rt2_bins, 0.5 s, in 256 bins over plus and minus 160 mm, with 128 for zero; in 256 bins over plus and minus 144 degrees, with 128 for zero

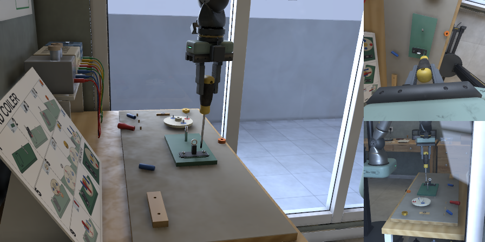R 453 -290 215, 1 0 -100, -96 -27 -1, 32. Base. Camera 702 558 429, -20 -92 -32, -98 20 3

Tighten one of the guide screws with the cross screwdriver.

0 128 128 125 128 128 128 203 128 128 128
